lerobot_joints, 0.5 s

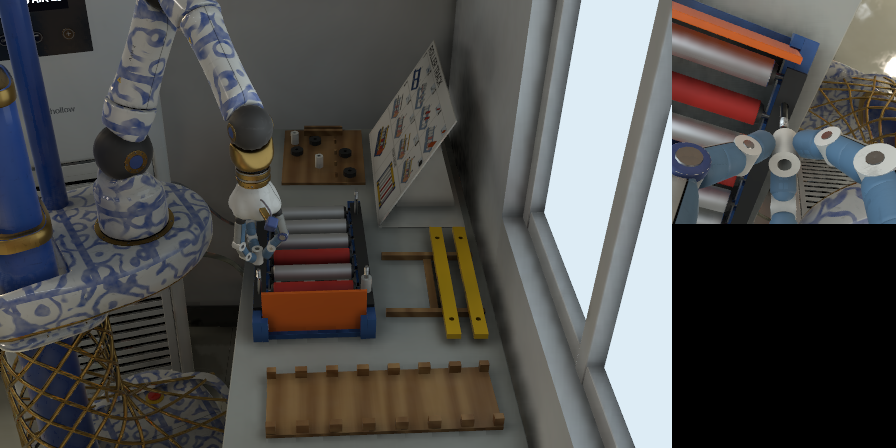R joints -9 19 -84 126 23 54 128, 197 -302 158, 0 0 -100, -80 61 0, 15, tips 0 -15 146, 14 8 146, -14 7 147. Torso joints 493. Base. Camera -302 -1437 1071, 41 71 -57, 87 -50 0
{"j1.pos": -8.7, "j2.pos": 19.0, "j3.pos": -83.8, "j4.pos": 125.9, "j5.pos": 23.3, "j6.pos": 54.1, "j7.pos": 128.4, "grip.pos": 10, "thumb_x.pos": 0.0, "thumb_y.pos": -15.3, "thumb_z.pos": 146.3, "index_x.pos": 13.5, "index_y.pos": 7.6, "index_z.pos": 146.3, "middle_x.pos": -13.6, "middle_y.pos": 7.3, "middle_z.pos": 146.6, "t1.pos": 493.0, "forward.pos": 0.0, "left.pos": 0.0, "turn_left.pos": 0.0}

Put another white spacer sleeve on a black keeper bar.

{"j1.pos": -3.3, "j2.pos": 20.6, "j3.pos": -78.5, "j4.pos": 127.1, "j5.pos": 26.4, "j6.pos": 51.8, "j7.pos": 125.6, "grip.pos": 0, "thumb_x.pos": 0.0, "thumb_y.pos": -10.1, "thumb_z.pos": 144.3, "index_x.pos": 7.7, "index_y.pos": 4.5, "index_z.pos": 142.7, "middle_x.pos": -7.5, "middle_y.pos": 4.1, "middle_z.pos": 142.9, "t1.pos": 493.0, "forward.pos": 0.0, "left.pos": -0.1, "turn_left.pos": 0.0}
